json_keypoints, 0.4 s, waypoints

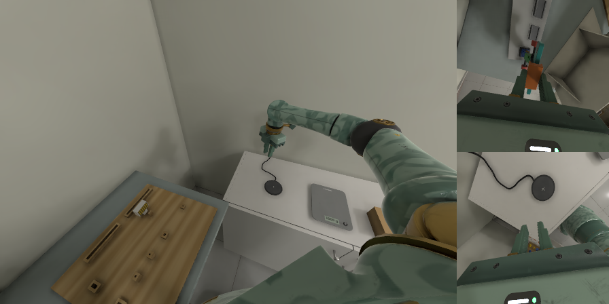R 509 -421 1049, 1 0 -100, -100 -9 -1, 20. L 158 709 1060, -19 -35 -92, -36 -85 39, 25. Base. Camera 104 -34 1526, 68 -31 -67, -41 -91 0
{"right": {"points": [508.7, -421.7, 1169.5, 529.3, -419.5, 1049.6, 489.4, -423.0, 1049.4]}, "left": {"points": [180.1, 751.3, 1170.3, 149.7, 690.4, 1069.0, 165.9, 728.4, 1051.2]}, "base": [0.0, 0.0, 0.000]}

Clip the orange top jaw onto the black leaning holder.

{"right": {"points": [508.8, -421.9, 1169.3, 529.4, -419.7, 1049.4, 489.6, -423.2, 1049.2]}, "left": {"points": [177.9, 748.2, 1163.7, 151.9, 698.0, 1057.4, 159.2, 714.9, 1049.5]}}
